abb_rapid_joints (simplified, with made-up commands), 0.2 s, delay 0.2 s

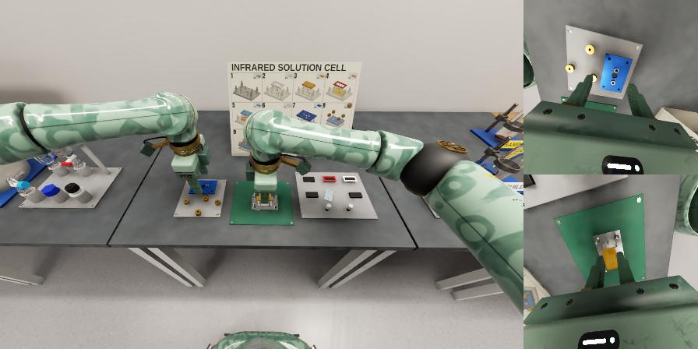R joints 89 13 -83 95 115 -116 29, 481 -5 46, 0 1 -100, -100 0 0, 22. L joints 104 39 -99 101 119 -97 1, 523 178 58, 1 -1 -100, 100 -1 1, 62. Torso joints 230. Base. Head 1 49. Camera 192 1 461, 66 1 -75, 1 -100 0
T_ROB_R: MoveAbsJ [88.9,13.1,-82.8,94.6,115.2,-116.0,28.8], v10, fine, tool0;
T_ROB_R: g_MoveTo 22.4;
T_ROB_L: MoveAbsJ [104.3,39.2,-99.3,100.9,118.7,-97.0,0.5], v10, fine, tool0;
T_ROB_L: g_MoveTo 61.5;
Set_torso [230.0];
Set_base [0.0,0.0,0.0];
Set_head [0.5,48.8];

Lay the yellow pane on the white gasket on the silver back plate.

T_ROB_R: MoveAbsJ [88.5,13.3,-82.8,94.6,114.7,-115.7,28.5], v10, fine, tool0;
T_ROB_R: g_MoveTo 19.4;
Set_base [0.2,0.2,0.0];
